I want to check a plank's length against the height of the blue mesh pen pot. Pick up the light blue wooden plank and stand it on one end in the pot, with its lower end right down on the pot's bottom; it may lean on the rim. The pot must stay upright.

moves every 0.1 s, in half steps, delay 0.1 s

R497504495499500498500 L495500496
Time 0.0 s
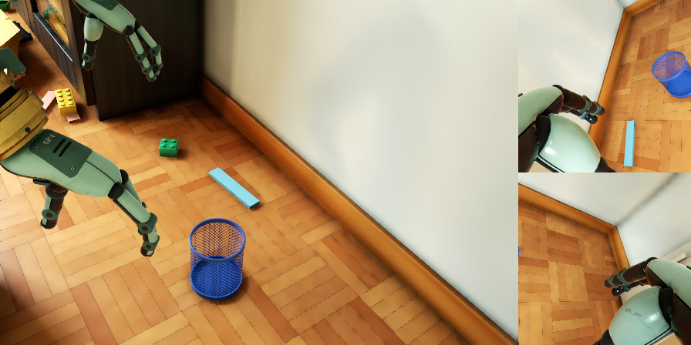C540 R468579325498600502599502484081t513490603i518589604m503590605e432506275 L456579404502600500401502515081t513510603i518411604m503411605e432488376

hold
Li499500500m500510501
Li497500500m500537490
R496502493 Li496500500m501549470
Li496500500m502538462
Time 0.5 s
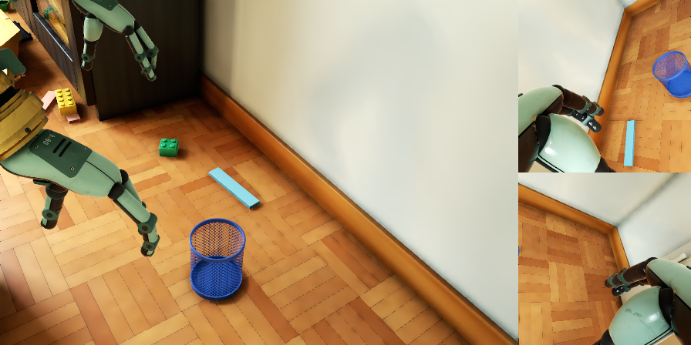C540 R469580324499600501599501483081t513490603i518589604m503590605e432507275 L456579404501600500401501516075t513510603i516411604m503435602e432488376

Lm502518470
Lm501505486
Lm500502494
Lm500500496
Lt500498501i500503501
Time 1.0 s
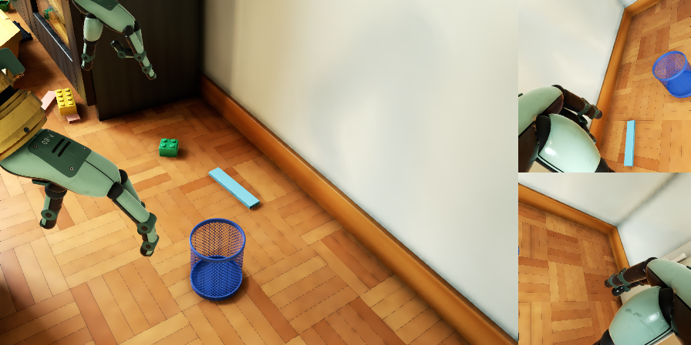C540 R469579324499600501599501483081t513490603i518589604m503590605e432507275 L456579404501600500401501516060t513511603i513412604m505464565e432488376

L505506501500496500500t500492500i500509498
L520514509499488498500t500488496i500512493
L533526516497482499500t500488494i500512489
L543536521497476499500i500508488
L550546526496470498500t501498494i500503494
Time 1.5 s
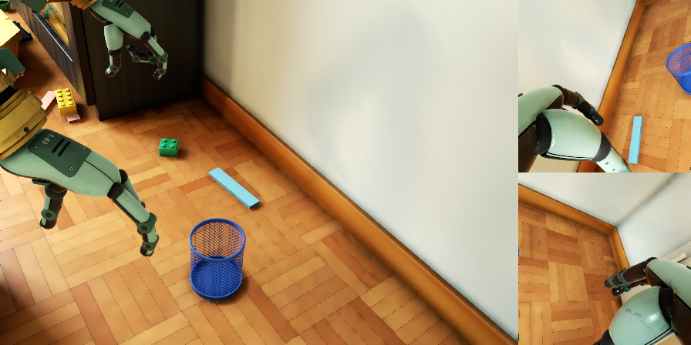C540 R469579324499600501599501483081t513490603i518589604m503590605e432507275 L462584407501600499400501505036t515494603i513428597m505463563e435491378

L554556528497466495500t496504492i500502497
L554564528497466495500i500501499
L550570526496468498500t499503490i500501499
L547574523496468498500t499499493
L543578521497466495500t500498497
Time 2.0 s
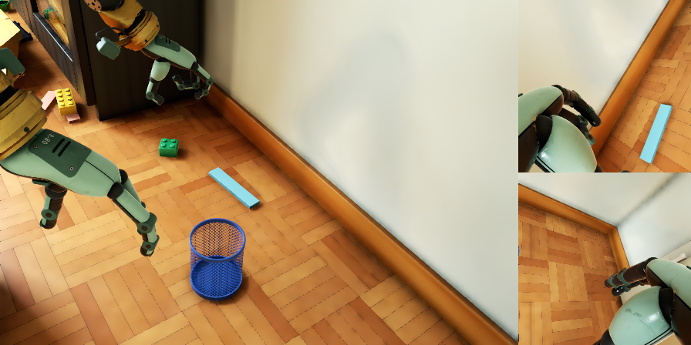C540 R469579324499600501599501483081t513490603i518589604m503590605e432506275 L478601416504600497403503474034t513494595i513431592m505463563e445505384

L538582517497466495500t500495500i501505499m500500498
L532586511496468498500t500499499i500500499m500500499
L523590507495468499500t500499498i500499500
L514592503495468499500m500500501
L503588498496470500500
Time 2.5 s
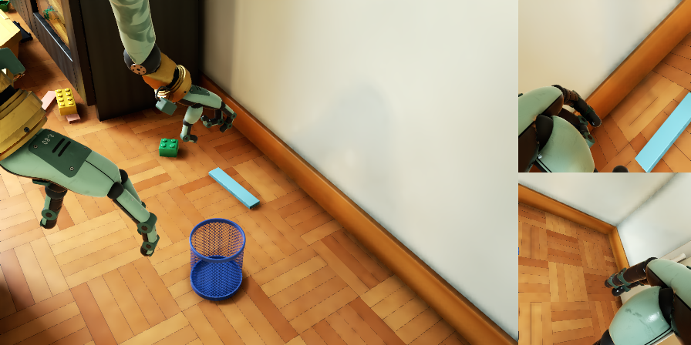C540 R469579324499600501599501483081t513490603i518589604m503590605e432506275 L489624423508600496416504445031t513490592i513432591m505463562e452528386

L494580490496472500500
L484564484497478502500
L474546480496486505500
L472528480496492505500
L471514478
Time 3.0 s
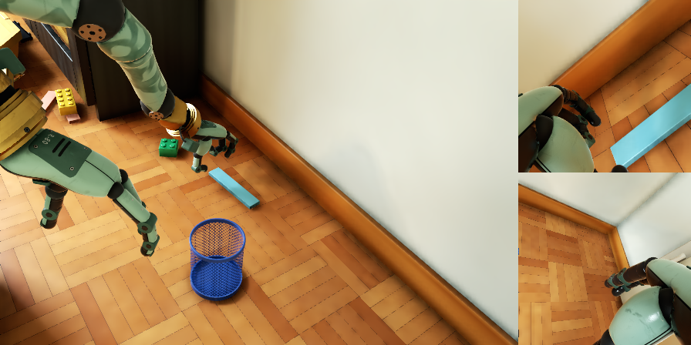C540 R469579324499600501599501483081t513490603i518589604m503590605e432506275 L492641425511599496429505429031t513490591i513431591m505463563e451548384

hold
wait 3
L468508477
L465508477
hold
hold
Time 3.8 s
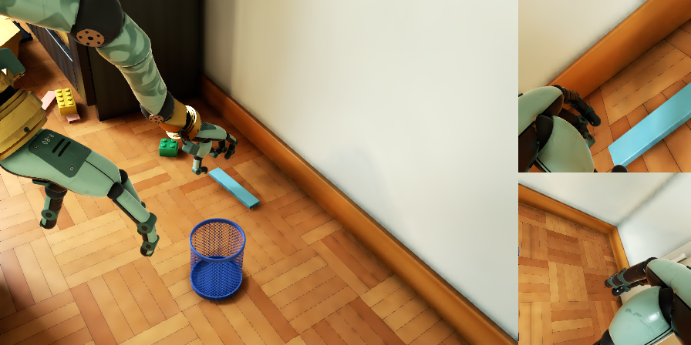C540 R469579324499600501599501483081t513490603i518589604m503590605e432506275 L492641425511599497430506429031t513490591i513431591m505463563e451549383

hold
L469508479
L470512476495500508500
L469516475493500509500
L470516473
L471514475
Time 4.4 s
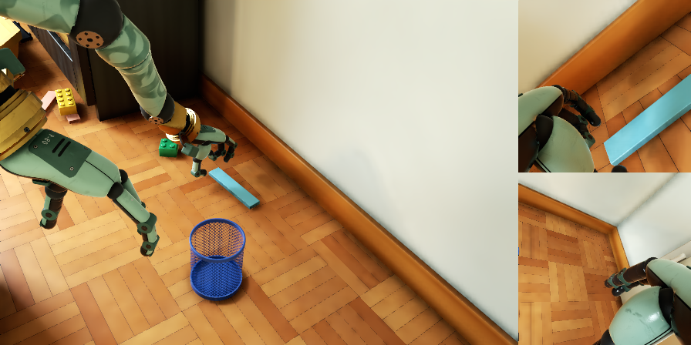C540 R469579324499600501599501483081t513490603i518589604m503590605e432506275 L491643425510599495429504429031t513490591i513431591m505463563e450550384

L471516475494500506500
L470514476
L471512475
L476510472
L476510475498502504500
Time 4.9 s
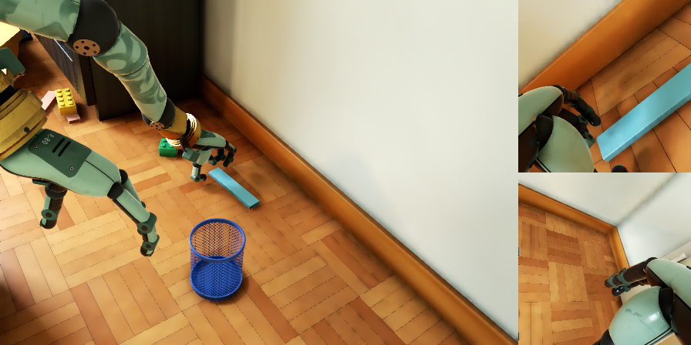C540 R469579324499600501599501483081t513490603i518589604m503590605e432506275 L491646424510599494430503429031t513490591i513431591m505463563e449554385

L477508474498504504500
L481508465497506502500
L469498475498498504500
L464496479499496505500
hold
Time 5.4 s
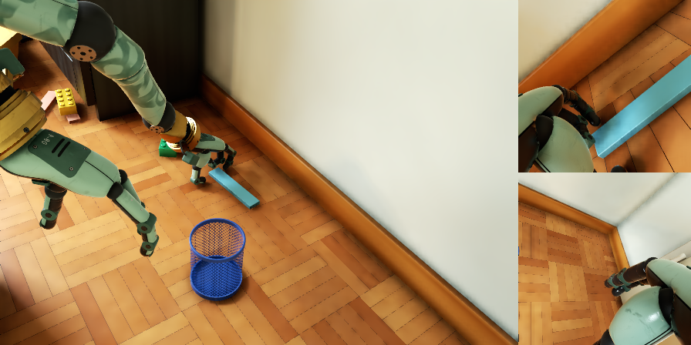C540 R469580324499600501599501483081t513490603i518589604m503590605e432507275 L491647425509599494430502429031t513490591i513431591m505463563e447556385

L476498472
hold
hold
L472498477498502504500t500498499i500504500
L473496479t500496499i500505500
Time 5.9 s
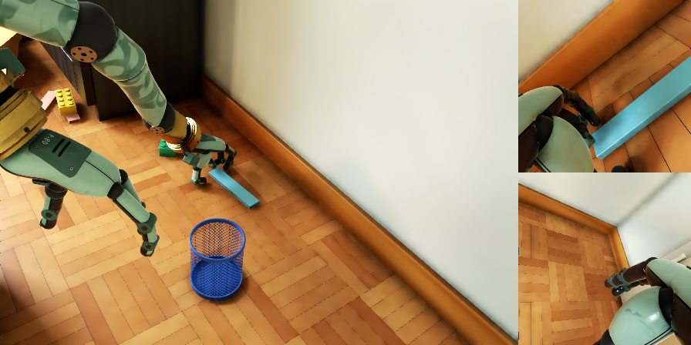C540 R469579324499600501599501483081t513490603i518589604m503590605e432506275 L492647424510599494430503429031t513490591i513431591m505463563e448556385

Li500505500
Lt501495500i501505500
Li501505500
Li501505500
Lt500498500i500505500
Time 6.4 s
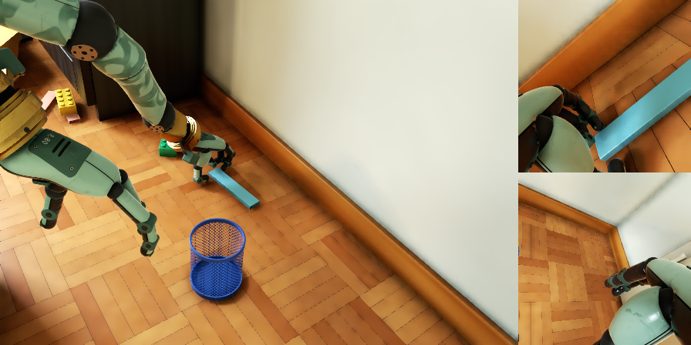C540 R469579324499600501599501483081t513490603i518589604m503590605e432506275 L492647425510599495430503429021t514484590i514439591m505463563e448555385

Lt500498500i500505500
Lt500497500i500505500
Lt501496500i501505500
Lt501496500i501505500
Lt500498500i500501500
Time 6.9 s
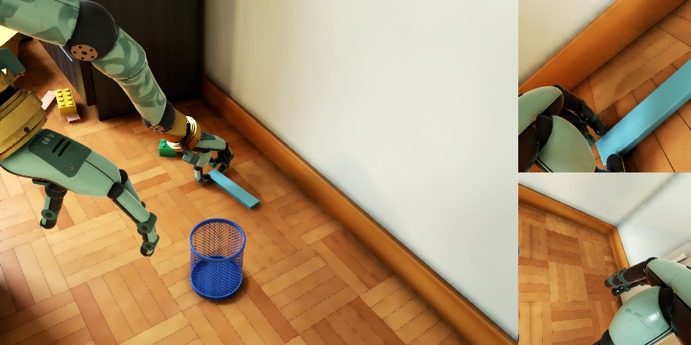C540 R469579324499600501599501483081t513490603i518589604m503590605e432506275 L492647425510599495430503429014t514481591i515446592m505463563e448555385

Lt499497499i500503498m500500499
Lt500496498i501504497m500500497
Lt500498498i501504498
Lt500498498m500500497
Lt500497499i501506498m500500497
hold
Lt500494498i501508497m500500497
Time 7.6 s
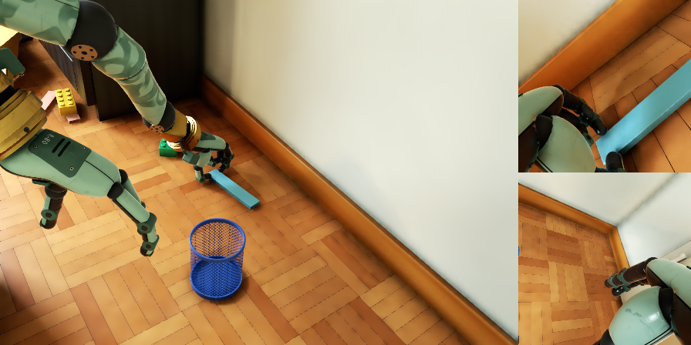C540 R469579324499600501599501483081t513490603i518589604m503590605e432506275 L492647425510599495430503429012t514479591i515446592m505463559e448555385

hold
Lt500493497i501510496m500500498
hold
Lt501492496i502511495m500499498
hold
L472502472
L469504472497500507500e471534529
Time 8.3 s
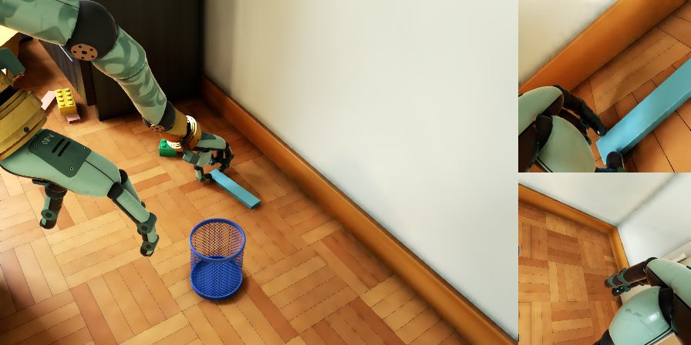C540 R469579324499600501599501483081t513490603i518589604m503590605e432506275 L492647425510599495430503429012t514479591i515446592m505462554e448555385

L468504473e469532537
Le468536533
L467504476495500508500
L465504477e468542521
L465504477e467544522
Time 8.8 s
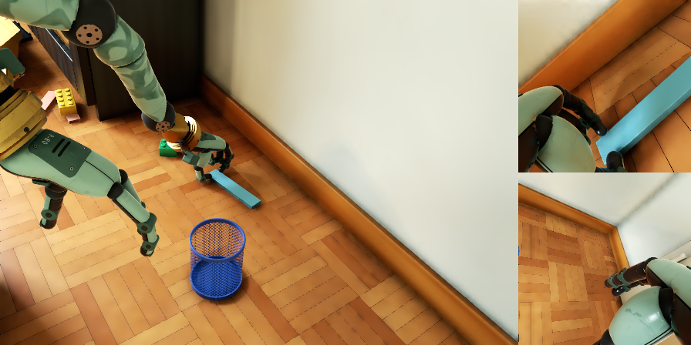C540 R469579324499600501599501483081t513490603i518589604m503590605e432507275 L492647425510599495430504429012t515479591i515446592m505462554e447553390

L467502480e468546517
L467496480e476540510
L469486479497500507500e486528504
L473468479500504507500
L478452476501510509500
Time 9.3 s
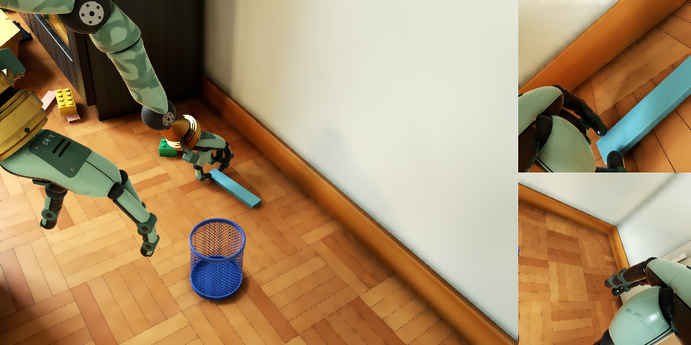C540 R469579324499600501599501483081t513490603i518589604m503590605e432507275 L491645424510599495430503429012t515479591i515446592m505462554e444550397

L479444473504518511500
L482438469509524515500
L486438464512528516500t499491496m500500499
L489444462514530515500
L489450462515532514500
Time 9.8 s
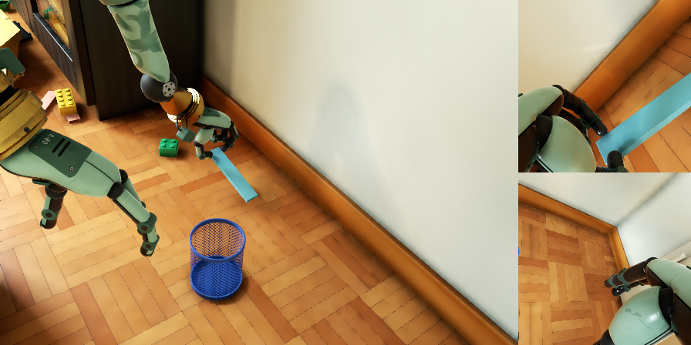C540 R469579324499600501599501483081t513490603i518589604m503590605e432507275 L492629422503600504418504443012t515479591i515446592m505462554e447532397

L491452461514532512500
L494456462516530511500
L495458461517530509500
L499460459516532507500
L499462459517530506500
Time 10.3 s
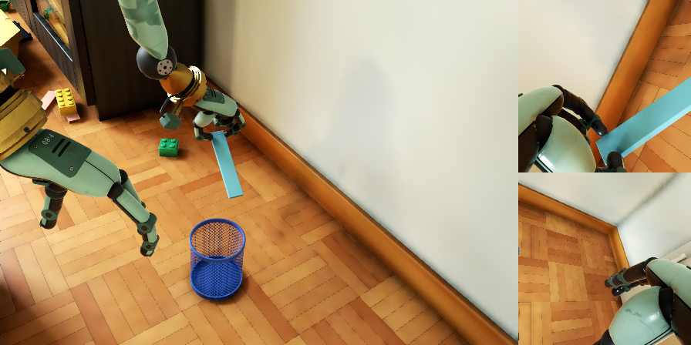C540 R469579324499600501599501483081t513490603i518589604m503590605e432506275 L493616415497598521405504469012t515479591i515446592m505462553e450519388

L499464459517530506500
L500464458519530505500
L502466457518530503500
L504470456517532501500
L504470456518532499500
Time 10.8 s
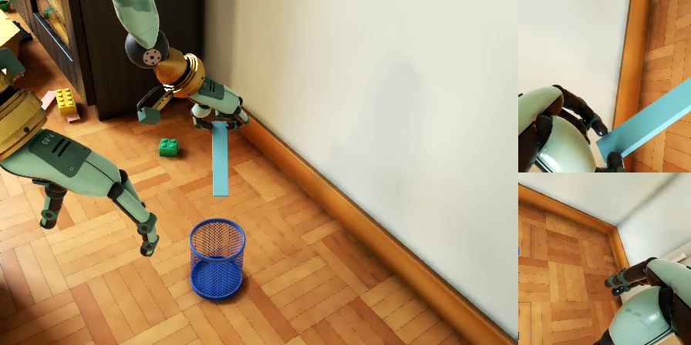C540 R469579324499600501599501483081t513490603i518589604m503590605e432506275 L494605407502592539400503498012t515479591i515446592m505462553e450510376

L501472455518530499500
L503474454517530497500
L503476454519532496500
L503478454519530496500
L503480454518530494500
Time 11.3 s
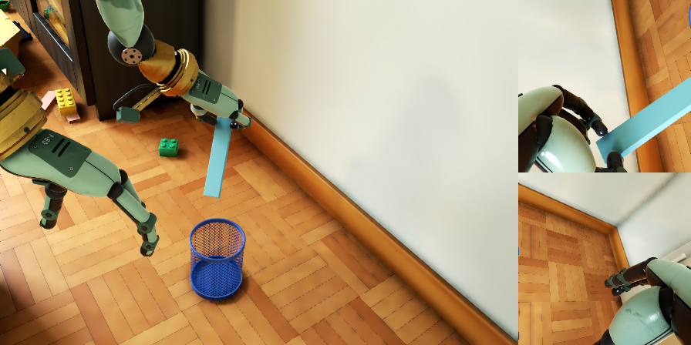C540 R469579324499600501599501483081t513490603i518589604m503590605e432506275 L496596396519581555405502530012t515479591i515446592m505462553e448506363

L503482454516530493500e515526517
L501484455516530493500e516528519
L501486455515530491500e517532513
L503488454514532489500e520534509
L502492457514532489500e522538513
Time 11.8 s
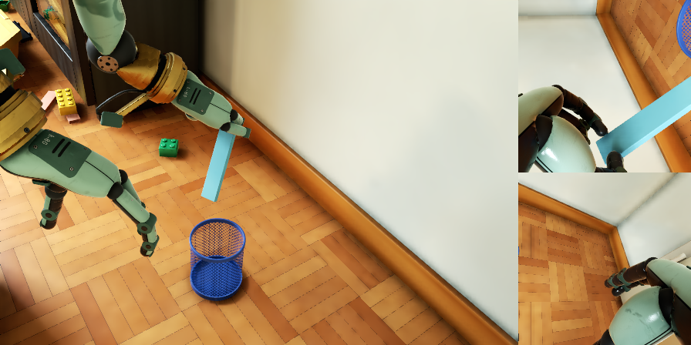C540 R469579324499600501599501483081t513490603i518589604m503590605e432506275 L498591386542569559417501556012t515479591i515446592m505462553e447506356

L502492457514530489500e523538514
L502494457513530487500
L500496458512530486500
L502500460511530484500
L503502461511530484500
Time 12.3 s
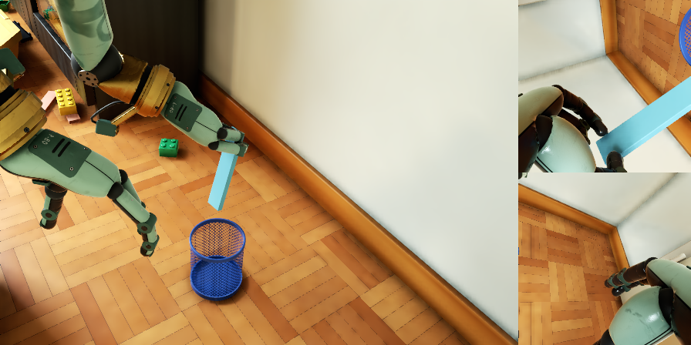C540 R469579324499600501599501483081t513490603i518589604m503590605e432506275 L500589377563556554435500576012t515479591i515446592m505462553e448509352

L503504461511530484500
L501506462509530483500
L501506467507528484500
L501508471506524487500
L500508477504520488500
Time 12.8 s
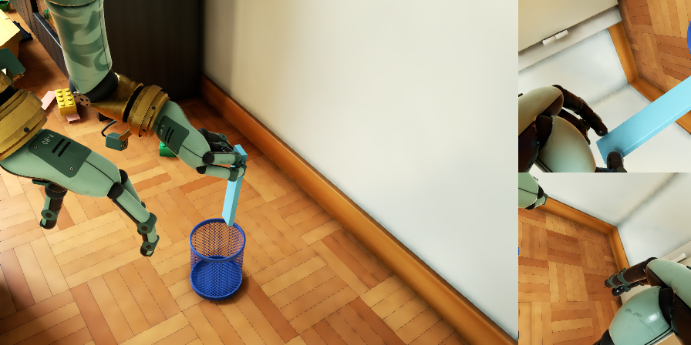C540 R469579324499600501599501483081t513490603i518589604m503590605e432506275 L502590367584539538459500591012t515479591i515446592m505462553e450517350

L499504482502514492500
L498502489501508495500
hold
hold
hold
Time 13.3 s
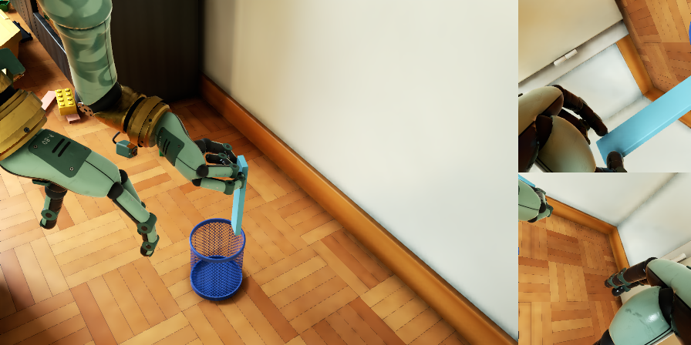C540 R469579324499600501599501483081t513490603i518589604m503590605e432506275 L503591364590532529470499595012t515479591i515446592m505462553e451521350

hold
hold
L498498497
hold
L498500497t499491496
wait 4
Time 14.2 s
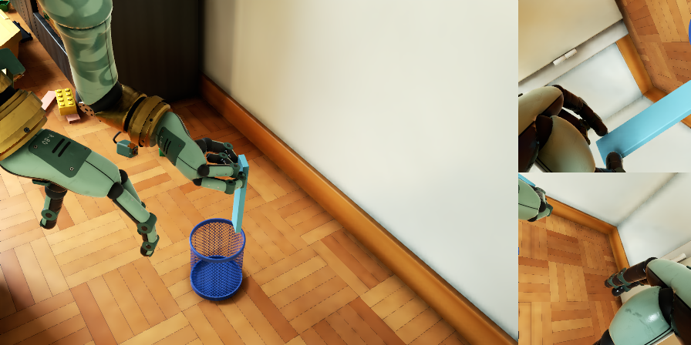C540 R469579324499600501599501483081t513490603i518589604m503590605e432506275 L503591364590532529470499595012t514479592i515446592m505462553e451521350

L495510496497498507500
L492522495494496510500
L495538496495496515500
L500552496492494518500
L503562498492494518500
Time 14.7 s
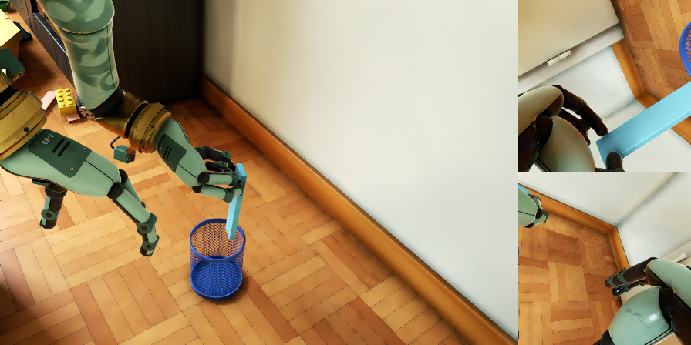C540 R469579324499600501599501483081t513490603i518589604m503590605e432506275 L503598364586541530467499594012t513478592i515446592m505462553e452525351

L504566500493496516500
L499562498494498510500
L495554496
L495540496
L495528496
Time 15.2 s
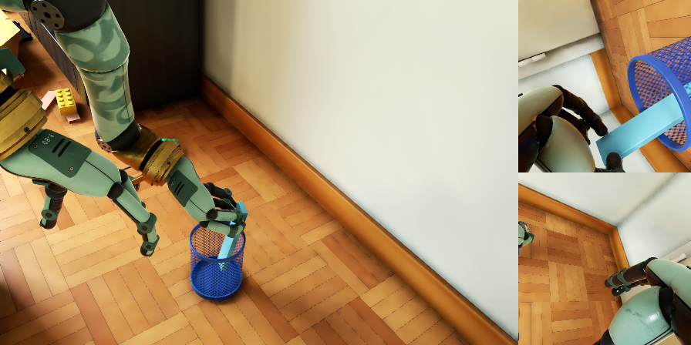C540 R469579324499600501599501483081t513490603i518589604m503590605e432506275 L504615364581551530465500594012t513478592i515446592m505462553e454537354

L495516496
L495508496
hold
hold
hold
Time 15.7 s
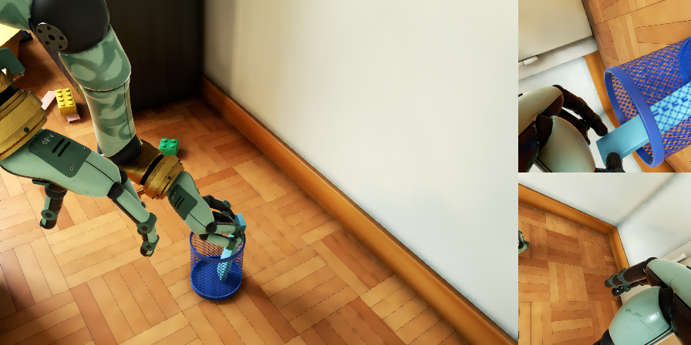C540 R469579324499600501599501483081t513490603i518589604m503590605e432506275 L504618364581551530465500594012t513478592i515446592m505462553e454539355

L498500497t500495498i501506498
Lt500501500i500501500
L498496497t500502500i500498500
L496494498t500503500i500497500
L495492496t499505500i499493500m500500501
L492488495t498512501i498486499m500501504
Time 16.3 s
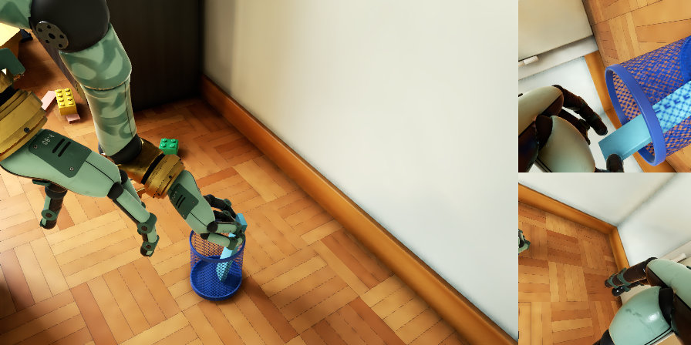C540 R469579324499600501599501483081t513490603i518589604m503590605e432506275 L504618364581551530465500594016t513481592i515444592m505462553e454539355

L489480493t499512505i498483504m500500505
L482470492t500511504m500500505
L474450488m500500505
L467434484500500500500m500501504
L464424482m500501503
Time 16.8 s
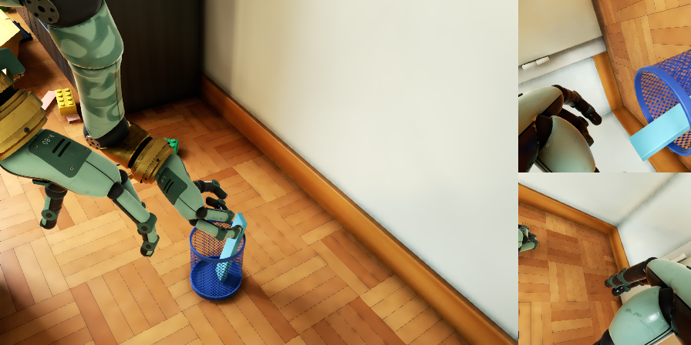C540 R469579324499600501599501483081t513490603i518589604m503590605e432506275 L500608363581551531465500594039t512495596i512426596m505463560e453532352

L464420482
L470430485
L478446487
L489472490
L496492493
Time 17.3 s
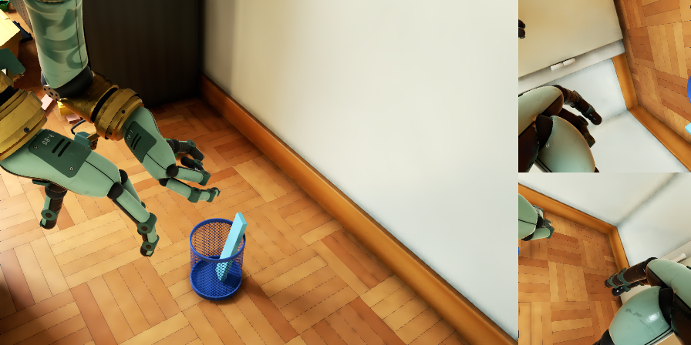C540 R469579324499600501599501483081t513490603i518589604m503590605e432506275 L492591360580551531465499594039t512496596i512426596m505464562e448514346

hold
hold
hold
hold
hold
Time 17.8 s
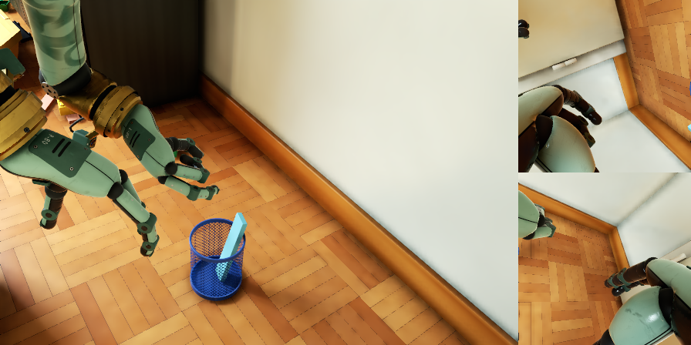C540 R469579324499600501599501483081t513490603i518589604m503590605e432506275 L492590360581551531465499594039t512496596i512426596m505464562e447513346

hold
hold
hold
hold
hold
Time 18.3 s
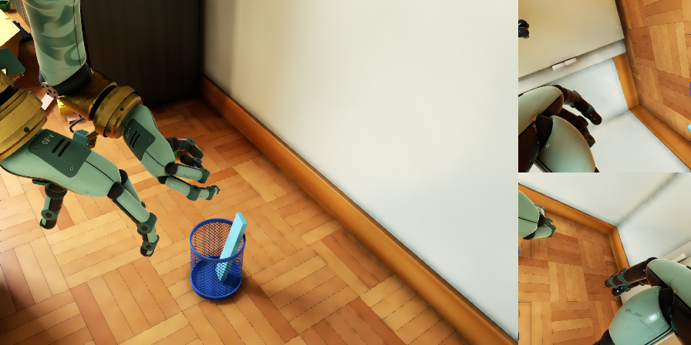C540 R469579324499600501599501483081t513490603i518589604m503590605e432506275 L492590360581551531465499594039t512496596i512426596m505464562e447513346

done
